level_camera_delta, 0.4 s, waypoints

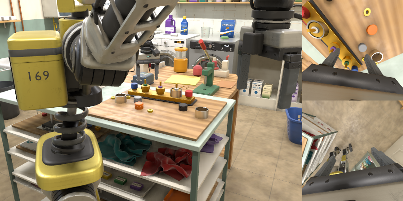R 213 168 511, 0 100 0, 33 0 -95, 110. L -18 349 1285, 0 100 0, -96 0 -27, 76. Base. Camera 482, 0 34 94, 100 0 0

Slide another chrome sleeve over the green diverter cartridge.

R500500500 L369557497499495500500 B500500500
